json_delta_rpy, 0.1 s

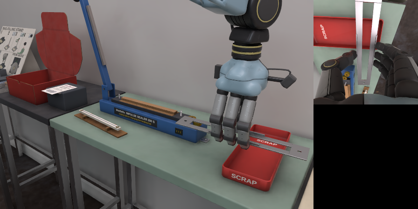R 422 -780 106, 4 0 -100, -99 16 -4, 47, tips 0 -37 176, 30 34 178, 0 34 178, -30 34 178. Base. Camera -168 -847 382, 85 40 -35, 43 -90 0

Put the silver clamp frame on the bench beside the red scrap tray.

{"arm": {"position": {"x": -1.9, "y": -2.7, "z": -9.1}, "grip": 0.21}}
